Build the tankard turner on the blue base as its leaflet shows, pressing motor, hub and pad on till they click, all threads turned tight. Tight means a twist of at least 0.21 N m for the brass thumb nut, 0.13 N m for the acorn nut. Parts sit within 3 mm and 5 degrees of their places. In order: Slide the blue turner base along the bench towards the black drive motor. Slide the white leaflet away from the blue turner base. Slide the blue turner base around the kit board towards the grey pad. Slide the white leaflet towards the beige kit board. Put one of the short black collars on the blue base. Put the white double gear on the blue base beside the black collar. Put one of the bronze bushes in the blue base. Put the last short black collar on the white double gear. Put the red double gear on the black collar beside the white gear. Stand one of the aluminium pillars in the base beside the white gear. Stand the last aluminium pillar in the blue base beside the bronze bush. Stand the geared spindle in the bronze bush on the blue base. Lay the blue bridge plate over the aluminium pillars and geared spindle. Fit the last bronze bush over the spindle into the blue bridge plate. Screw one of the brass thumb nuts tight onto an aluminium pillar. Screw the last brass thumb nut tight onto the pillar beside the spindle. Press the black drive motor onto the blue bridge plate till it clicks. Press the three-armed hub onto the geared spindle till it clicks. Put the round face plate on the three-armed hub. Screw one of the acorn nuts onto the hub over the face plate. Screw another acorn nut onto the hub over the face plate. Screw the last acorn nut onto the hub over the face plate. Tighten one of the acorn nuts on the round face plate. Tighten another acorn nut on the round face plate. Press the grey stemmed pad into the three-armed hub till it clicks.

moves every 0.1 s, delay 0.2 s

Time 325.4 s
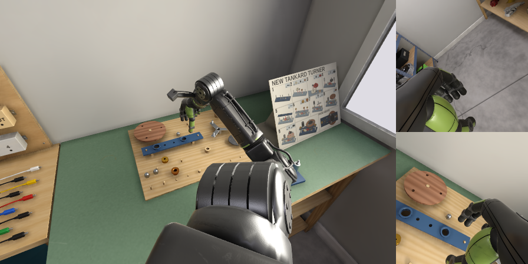C541 R484613396491599495463501593060t515509624i523585625m506585625r490540566l479539560e549603336 L409579120500600500590500543041t515481624i521425625m504425625r487425621l472424609e480582103 E430540

R476494506503498495500
R483495505503499496500
R489496504502500497500
R495497502
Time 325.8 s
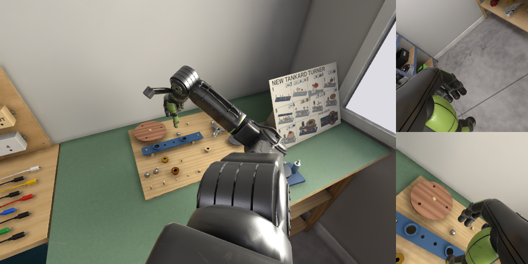C541 R473610399499600499460500592060t515509624i524585625m506585625r490540566l479539560e545594345 L409579120500600500590500543041t515481624i521425625m504425625r487425621l472424609e480582103 E430540

hold
hold
hold
R499499500
R499499499
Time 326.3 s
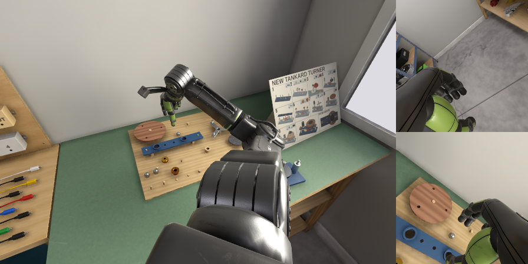C541 R472610400500600500460500592060t515509624i523585625m506585625r490540566l479539560e544593346 L409579120500600500590500543041t515481624i521425625m504425625r487425621l472424609e480582103 E430540

R500499499
hold
hold
R500501500
R500509500
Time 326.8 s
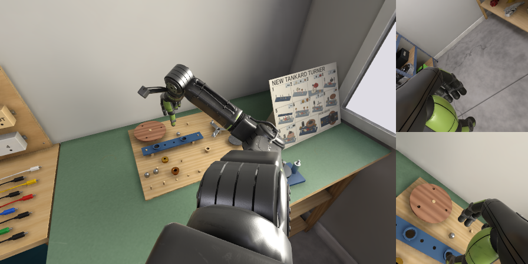C541 R472609400500600500460500592060t515509624i523585625m506585625r490540566l479539560e544593346 L409579120500600500590500543041t515481624i521425625m504425625r487425621l472424609e480582103 E430540

R499518500
R499527500
R500534500
R500537500
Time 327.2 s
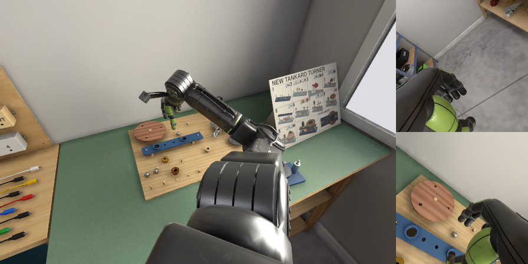C541 R472617400500600500460500592060t515509624i523585625m506585625r490540566l479539560e545596344 L409579120500600500590500543041t515481624i521425625m504425625r487425621l472424609e480582103 E430540

R500535500
R499528500e503508492
R499520500
R500509500
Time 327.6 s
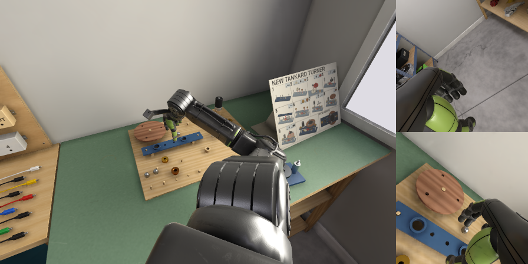C541 R472632400500600499460501592060t515509624i523585625m506585625r490540566l479539560e546601340 L409579120500600500590500543041t515481624i521425625m504425625r487425621l472424609e480582103 E430540

R500503500
hold
hold
R500508499t500504500i500496500m500496500
R500516499t500505500i500497500m500497500r500500499l500500499
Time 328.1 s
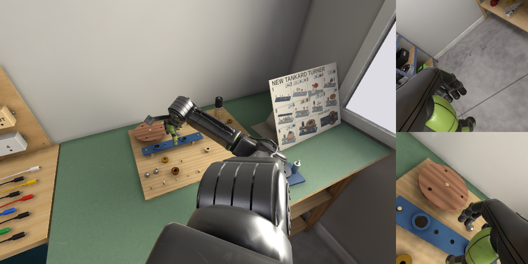C541 R472634400500600500460500592060t515509624i523585625m506585625r490540566l479539560e546602339 L409579120500600500590500543041t515481624i521425625m504425625r487425621l472424609e480582103 E430540

R500517499t500504500i500496500m500496500r501500500l501500500
R499513500501500500500t500507499i500496500m500497499r500500499l500500499
R499508500t499500500i500499500m500499500r500500501l501500500
R500502500
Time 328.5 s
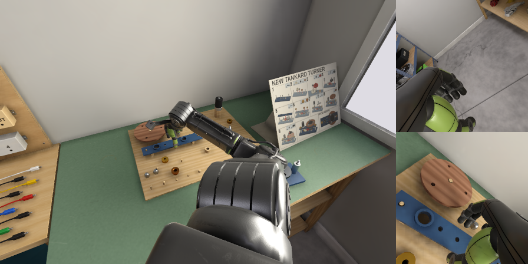C541 R472640399500600500460500592052t515513625i523581625m506581625r490540566l479539559e546605337 L409579120500600500590500543041t515481624i521425625m504425625r487425621l472424609e480582103 E430540

Rt500497500
hold
Rt500505500i500495500m500495500
hold
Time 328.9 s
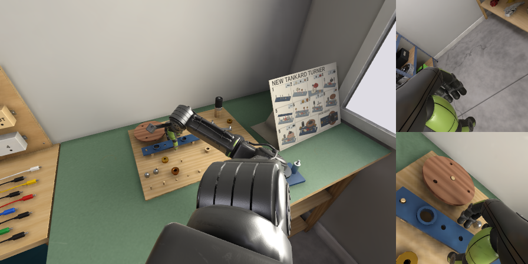C541 R472642399500600500460500592052t515513624i524580625m506581625r490540567l479539559e546605336 L409579120500600500590500543041t515481624i521425625m504425625r487425621l472424609e480582103 E430540

Rm500495500
Rt500504500i500496500m500495500
Rt500504500i500495500m500495500
Ri500499500m500498499r500500499
Rt501515497i499495499m500494498r500500497l500500498
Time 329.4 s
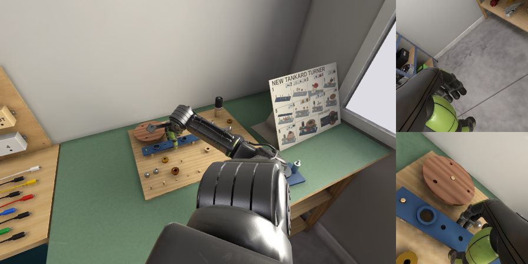C541 R472642399500600500460500592041t515518625i524574625m506574626r490540567l479539559e546605336 L409579120500600500590500543041t515481624i521425625m504425625r487425621l472424609e480582103 E430540

Rt502526493i499490498m500489496
Rt503529492i499487497m499487496r500500497l500500497
Rt502528492i499485497m499485496r500500497
Rm499485495r500500497l501500498
Rt502528492r500500497l501501498
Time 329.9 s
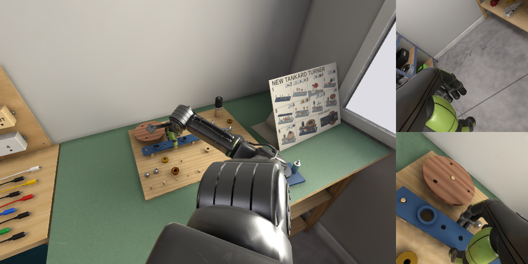C541 R472642399500600500460500592038t515521624i524574625m506574625r490540563l479539557e546605336 L409579120500600500590500543041t515481624i521425625m504425625r487425621l472424609e480582103 E430540

Rr500500497l501501498
R500498500
R499489500r500501497l500500498
R501479500
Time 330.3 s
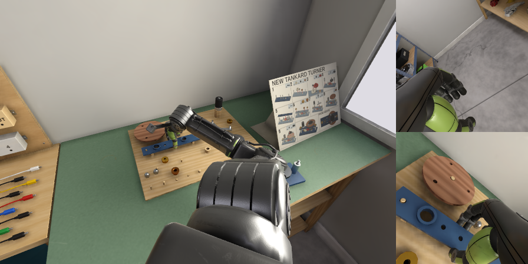C541 R472642399500600500460500592038t515520624i524574625m506574625r490540560l479540554e546605336 L409579120500600500590500543041t515481624i521425625m504425625r487425621l472424609e480582103 E430540

R512473500
R527473499m500486496r500501498l500501499
R542479499500501500500
R552487499500502500500
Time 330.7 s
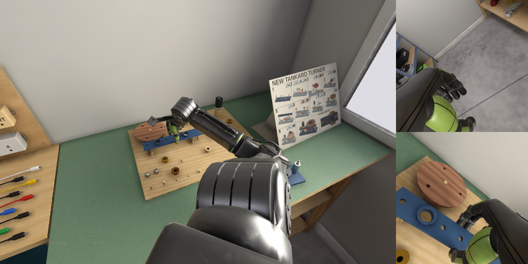C541 R478632399500600501460499592038t515520624i524574625m506574625r490541557l479540552e550603336 L409579120500600500590500543041t515481624i521425625m504425625r487425621l472424609e480582103 E430540

R556492499r499501499l500501499
R557492499499501500500e527500474
R557492496499502500500e525498473
R556492492500502499500
